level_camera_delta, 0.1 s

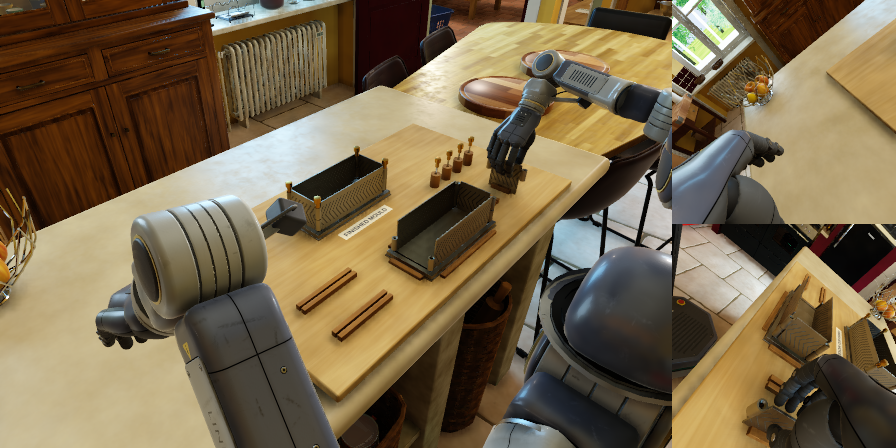R 411 592 1012, 0 100 0, -73 0 -68, 20, tips 15 31 124, 21 65 125, 4 67 125, -13 64 121, -28 67 109. L -164 408 326, 0 100 0, 75 0 -66, 96, tips 15 12 123, 21 -106 124, 4 -106 125, -13 -107 122, -28 -104 102. Base. Camera 677, -1 60 80, 100 1 0

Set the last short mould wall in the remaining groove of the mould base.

R500516500500500500490t501508498i500497500m500498500r500500500l500500500 L500500500500500500500 B500500500
